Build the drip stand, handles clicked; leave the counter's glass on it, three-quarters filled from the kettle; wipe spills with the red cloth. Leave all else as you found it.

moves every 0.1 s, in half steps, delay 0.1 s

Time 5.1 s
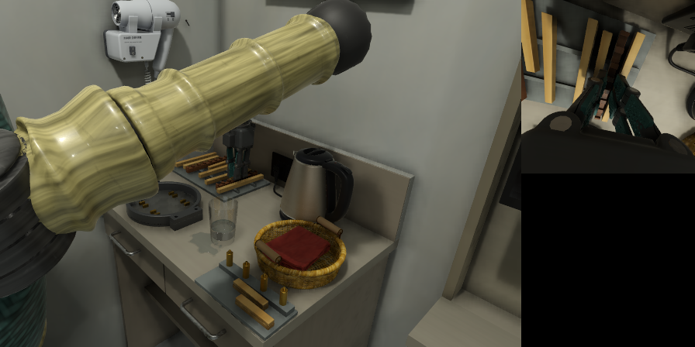C524 R489619509500600500568500427015e529512408

R500500500501500502485
hold
hold
hold
hold
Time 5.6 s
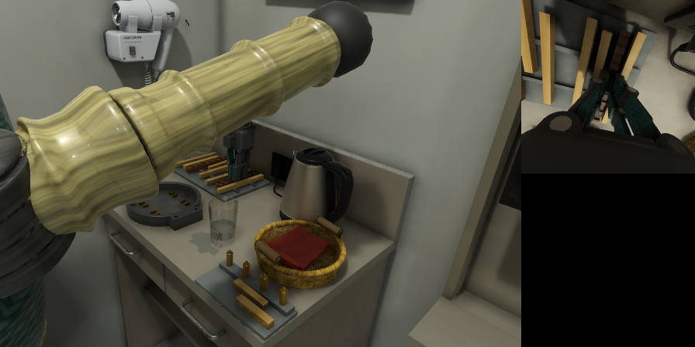C524 R489619509499600500568501427011e530512408

R500488500
R499474498
R495458496
R490456492
R473470475
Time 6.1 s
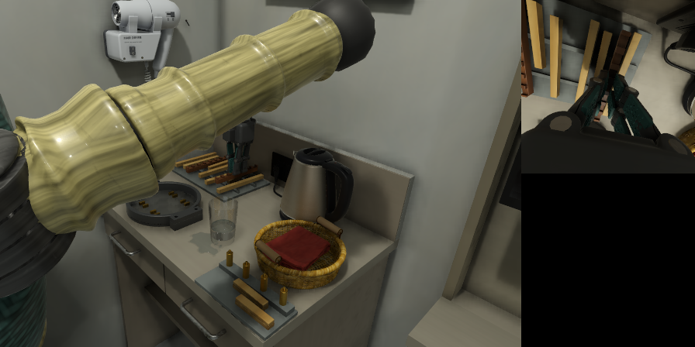C524 R488611508499600500568501427011e530508406

R452488455
R430496436
R415498422499498498500e493460486
R411500415e488458489
R407500413e487464492
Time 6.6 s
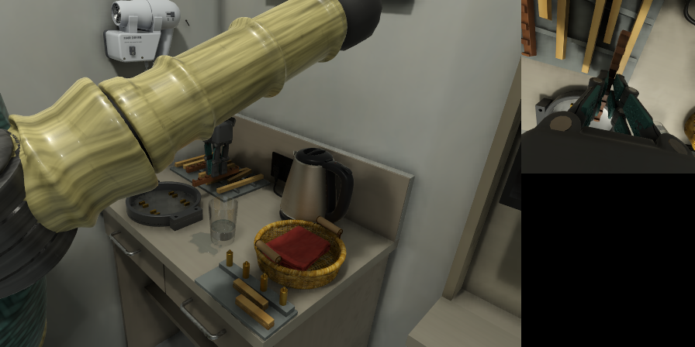C524 R469610490501600501569500428011e529498402

R408500415e487468495
R412498417e483470500
R423500429e483476504
R441502446e485482506
R467508469e490494507
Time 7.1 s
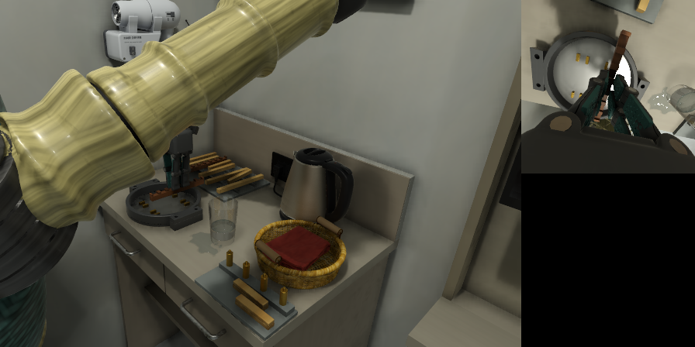C524 R448610470501600501569500428011e524491402

R485512486
R495510496
R497504499
hold
hold
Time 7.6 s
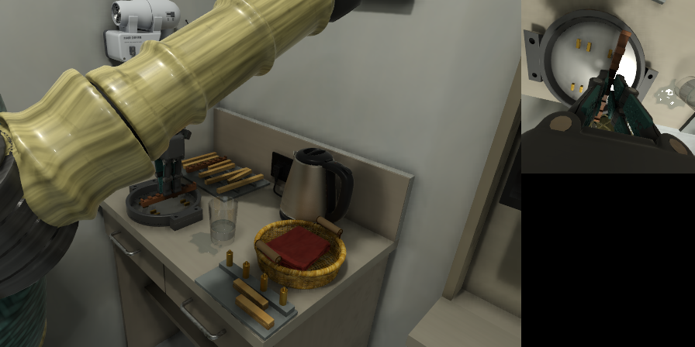C524 R446612468500600500569500427011e523491403

R500510500
R498522501
R498534501
R498538501
R500530500
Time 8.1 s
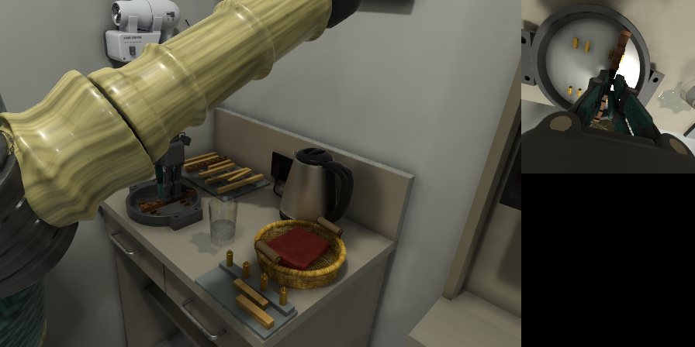C524 R445619468500600500569500428011e523495406

R502520499
R500512500
hold
hold
R500500500
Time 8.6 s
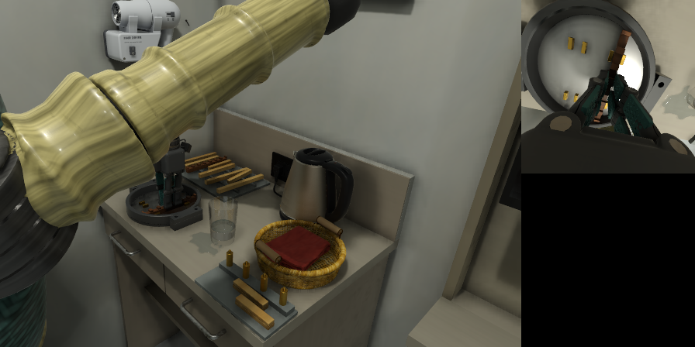C524 R446621468500600500569500427011e523496407

hold
hold
hold
R500500500500500500510
R500500500500500500505
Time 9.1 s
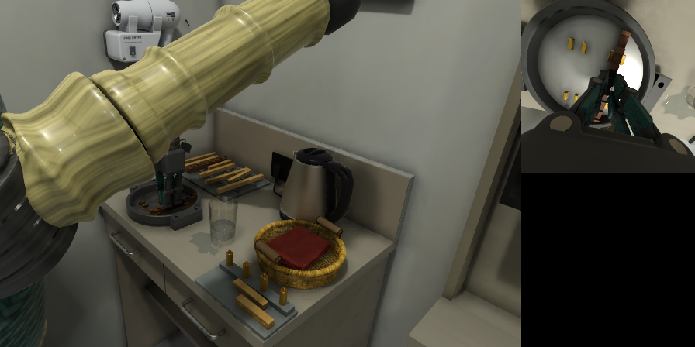C524 R446621468500600500569500428012e523496407

hold
hold
hold
hold
R498494501
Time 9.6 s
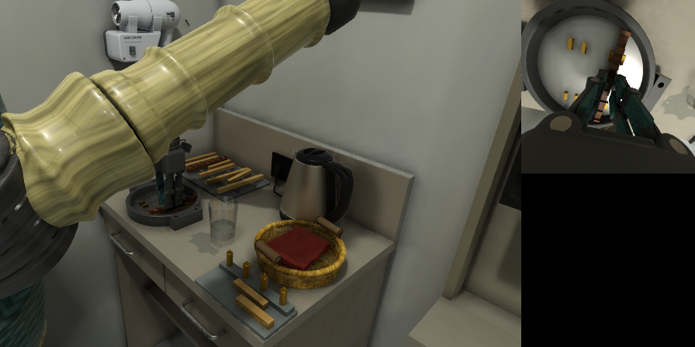C524 R446621468500600500569500428016e523496407

R497484499
R499472503
R502456511
R511452527
R520466551
